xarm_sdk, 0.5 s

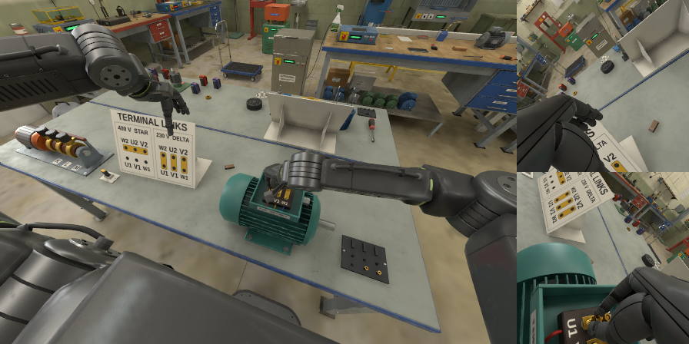R 422 87 241, 1 0 -100, 71 71 0, 0, tips 13 30 104, 13 49 106, 5 38 56, -9 34 50, -18 34 45. L 443 370 404, 0 0 -100, -98 -21 0, 81, tips 13 10 103, 18 -89 104, 3 -90 105, -11 -90 102, -24 -88 86. Base. Camera 126 27 676, 61 21 -77, 33 -94 0
right.set_servo_cartesian([422.1, 87.2, 241.3, 179.8, 0.3, 135.1])
right.set_gripper_position(2)
right.move_thumb(12.8, 30.4, 104.5)
right.move_index(13.3, 48.9, 105.9)
right.move_middle(5.3, 37.5, 55.6)
right.move_ring(-8.7, 34.4, 49.9)
right.move_little(-18.1, 34.2, 45.3)
left.set_servo_cartesian([443.0, 370.1, 403.7, 179.9, 0.0, -77.9])
left.set_gripper_position(850)
left.move_thumb(12.6, 10.4, 103.3)
left.move_index(17.7, -89.0, 104.3)
left.move_middle(3.4, -89.5, 105.2)
left.move_ring(-10.5, -90.1, 102.1)
left.move_little(-23.7, -87.9, 85.7)
base.move(0.0, 0.0, 0.0)

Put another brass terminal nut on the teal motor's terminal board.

right.set_servo_cartesian([421.4, 87.3, 234.5, 179.8, 0.3, 135.1])
right.set_gripper_position(0)
right.move_thumb(13.3, 37.1, 102.5)
right.move_index(14.2, 42.5, 104.0)
right.move_middle(5.3, 37.5, 55.5)
right.move_ring(-8.9, 34.6, 49.9)
right.move_little(-17.6, 33.4, 45.9)
left.set_servo_cartesian([442.9, 370.0, 403.8, 179.9, 0.0, -77.9])
